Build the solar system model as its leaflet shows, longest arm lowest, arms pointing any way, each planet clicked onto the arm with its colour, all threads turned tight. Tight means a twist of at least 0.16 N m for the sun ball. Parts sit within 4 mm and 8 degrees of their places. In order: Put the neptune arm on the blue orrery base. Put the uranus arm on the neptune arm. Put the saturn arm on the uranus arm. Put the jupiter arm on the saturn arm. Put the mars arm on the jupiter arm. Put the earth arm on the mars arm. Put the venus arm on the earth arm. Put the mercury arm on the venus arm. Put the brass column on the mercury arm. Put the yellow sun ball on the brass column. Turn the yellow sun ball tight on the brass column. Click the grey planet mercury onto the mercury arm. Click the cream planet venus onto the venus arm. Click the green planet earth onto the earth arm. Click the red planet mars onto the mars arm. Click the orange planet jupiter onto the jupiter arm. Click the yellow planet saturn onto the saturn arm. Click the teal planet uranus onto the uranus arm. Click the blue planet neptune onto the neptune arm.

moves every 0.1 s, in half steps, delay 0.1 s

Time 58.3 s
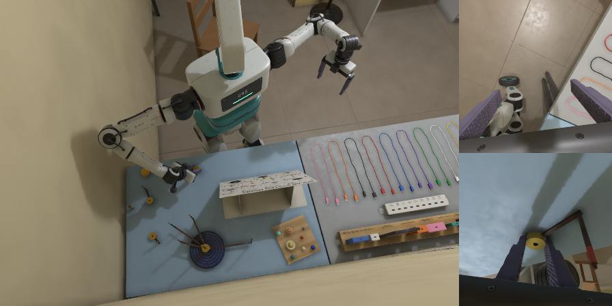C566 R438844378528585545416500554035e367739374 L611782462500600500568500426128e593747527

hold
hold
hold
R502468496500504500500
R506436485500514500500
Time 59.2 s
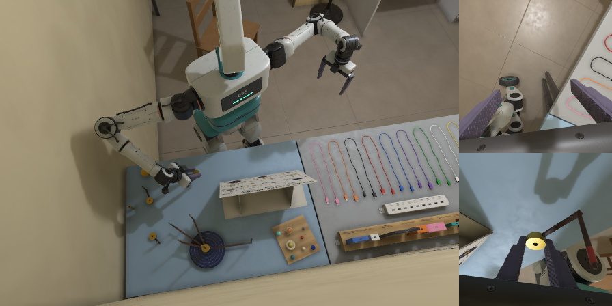C566 R443827360542585533439500579035e363738384 L611782462500600500568500426128e593747527

R527448384498558500500e500506496
R525448384500560500500e503504488
R525448384500560500500e504504482
R523448384498558500500
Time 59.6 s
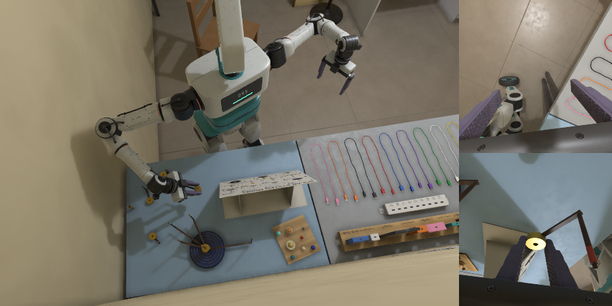C566 R448815335552585511480499598035e364739381 L611782462500600500568500426128e593747527

R521448384498558500500
R521446384498558498500
R521448384498558500500
R519448383500560500500
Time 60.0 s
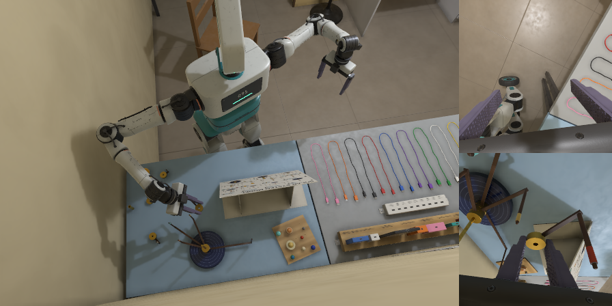C566 R452804309551585487524500597035e368739373 L611782462500600500568500426128e593747527

R516448385500560500500
R516448385498558500500
R516450387498560500500
R513458395498558500500
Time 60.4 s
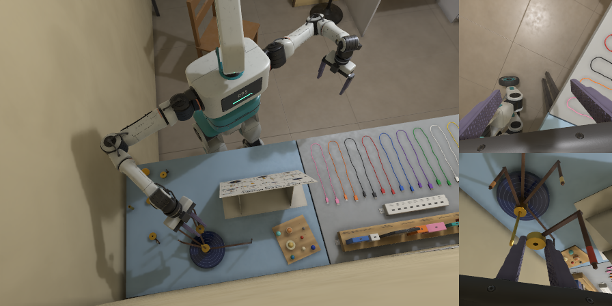C566 R456792283541585467565499576035e376738359 L611782462500600500568500426128e593747527

R507490428498548500500
R500522466498536502500
R497526490498520502500
hold
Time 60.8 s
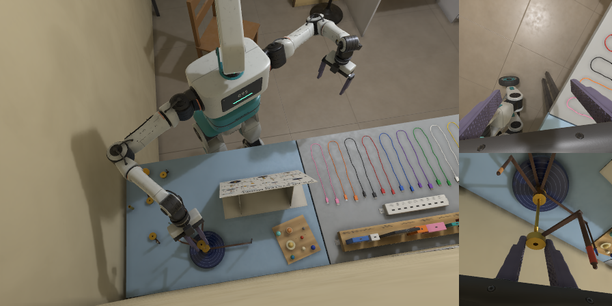C566 R457793273530585456583500556035e381739353 L611782462500600500568500426128e593747527

hold
hold
R498508500
R496516500
R498518500
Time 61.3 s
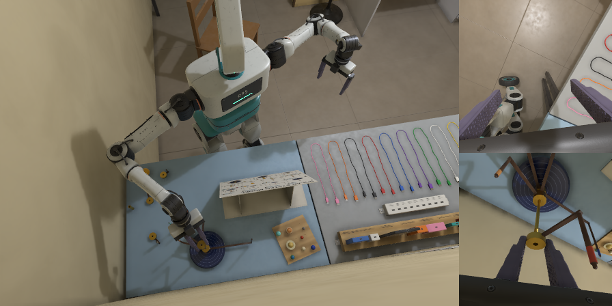C566 R457795273529585456583500556035e381739353 L611782462500600500568500426128e593747527

R500516500
R500510500
hold
R500500500500502500500
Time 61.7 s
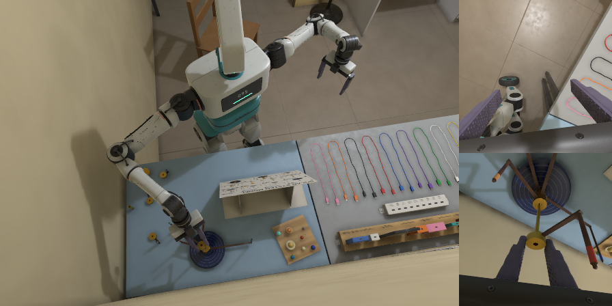C566 R457798273530585456583500556035e381739353 L611782462500600500568500426128e593747527

hold
hold
R500526500e498498500
R500556500e500502498
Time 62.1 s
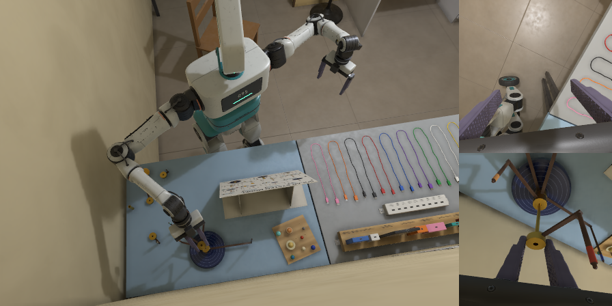C566 R457798273529585455584500555035e381739353 L611782462500600500568500426128e593747527

R500574500e502508496
R500580500e505508493
R500576500
R498564500
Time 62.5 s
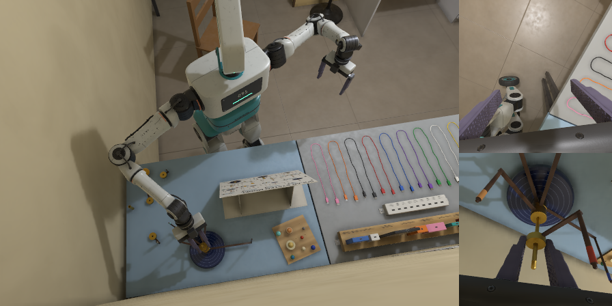C566 R457815273529585456583500555035e383741351 L611782462500600500568500426128e593747527

R500548502
R500532502500500500517
R500516500
hold
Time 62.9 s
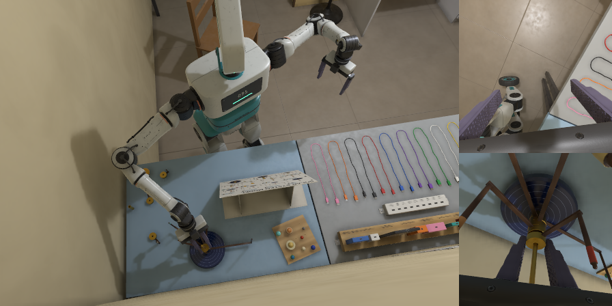C566 R457825273529585455584500555035e384743350 L611782462500600500568500426128e593747527

R500500500
hold
hold
R490470515502500500500
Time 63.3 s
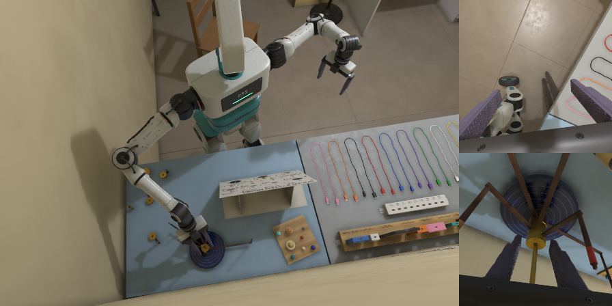C566 R457825273529585456584500555052e384743350 L611782462500600500568500426128e593747527

R482436528504500502500
R483406524505500505503
R486392518509498505500
R466402528515498508500
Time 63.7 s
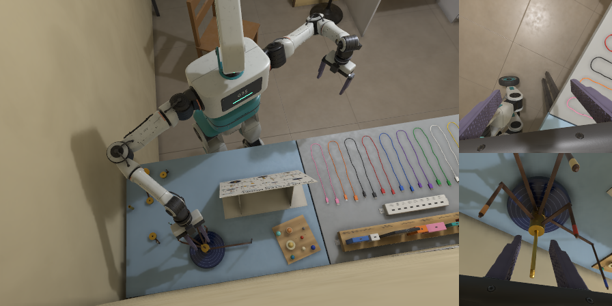C566 R453806278527587459583500555052e379739355 L611782462500600500568500426128e593747527

R440426545517500510500
R418464562515500510500
R404500573513498510500
R398516576513498510500e450506580
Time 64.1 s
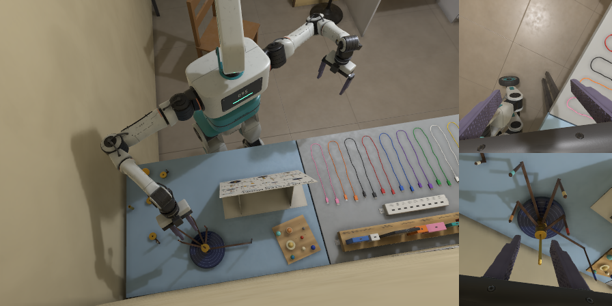C566 R436797290521593469583500556055e371738366 L611782462500600500568500426128e593747527

R396520578513500508500e457510583 Le500504498
R396520578513500508500e463510586
R398518578513500508500
R398520578515500510500
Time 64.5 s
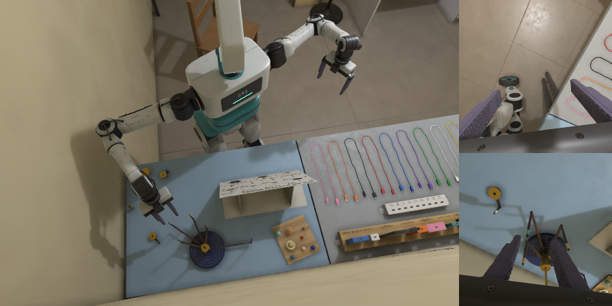C566 R414801308516596477583500556055e363740386 L611782462500600500568500426128e593748527

R398518576513500510500e484500581
R398518578513498508500e488502583 Le498490504
R398520576513498508500e492496578
R407540569515500510500e499494560 Le500500500
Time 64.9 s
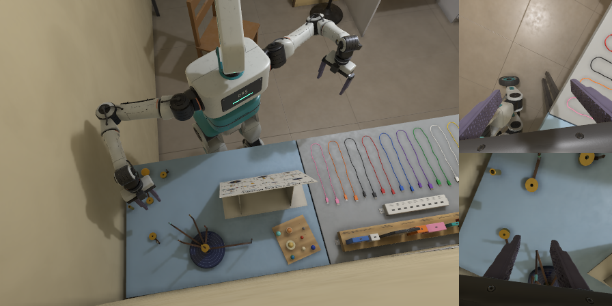C566 R391805325510599486582500557055e360740405 L610782462500600500568500426128e593747527

R422564561515500512500e497494538
R449592538515500510500e500498504 Le500504500
R475610519513500510500e499504472 Le500504500
R491598505509500509500e501502462
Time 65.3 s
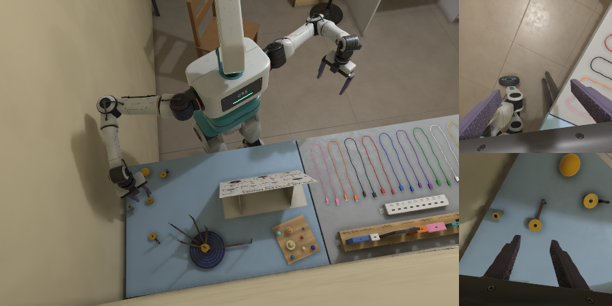C566 R379824334503600497582500557055e360740407 L611782462500600500568500426128e593748527

R498572504507500507500e500504464 Le500496500
R500536502
R500510498
R500500500
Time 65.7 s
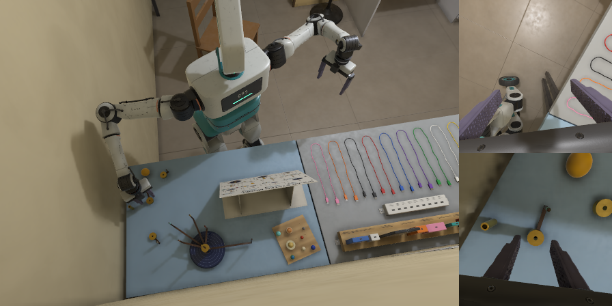C566 R379834334500600500582500557055e360740402 L611782462500600500568500426128e593747527

hold
R500504500
R502528498
R502550498
R500550500
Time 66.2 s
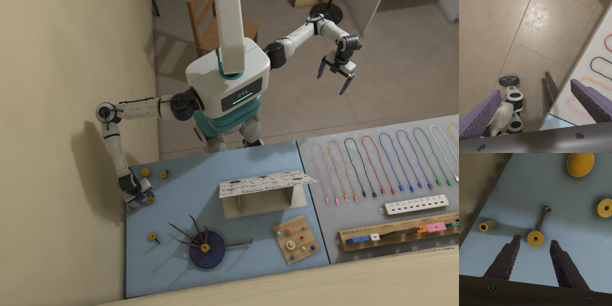C566 R379838334500600500582500557055e360740399 L611782462500600500568500426128e593747527

R500538500
R500518500
R500504500
Re499506508
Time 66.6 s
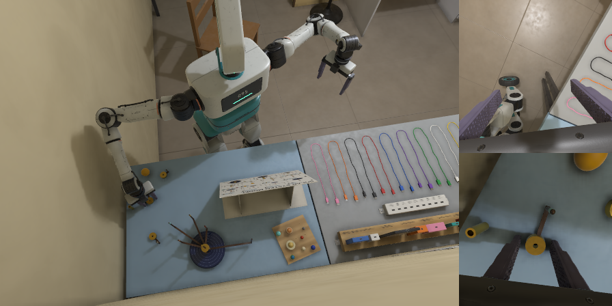C566 R379845334500600500582500557055e361741397 L611782462500600500568500426128e593747527

R500500500500500500460
R500500500500500500460
R500500500500500500460
R500500500500500500460
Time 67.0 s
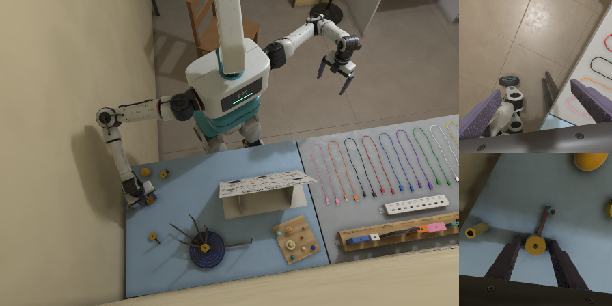C566 R379845334500600500582500557035e361742397 L611782462500600500568500426128e593748527

R500500500500500500490
R500500500500500500490
R500500500500500500490
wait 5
R500466500
R500430500500498500500
R500402502500496500500e498492534
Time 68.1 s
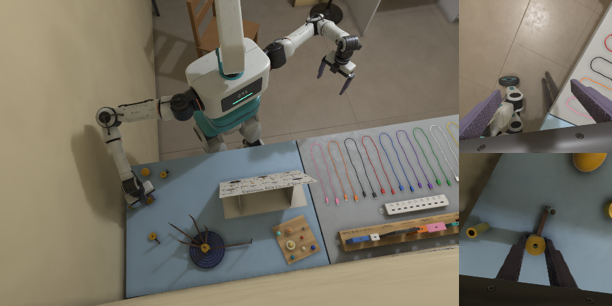C566 R379840334500600500582500557035e360740401 L611782462500600500568500426128e593748527

R502386498500494500500e498494530
R511384491500492498500e499490510
R525390481502492500500e500492486
R551410462502492500500e502496450
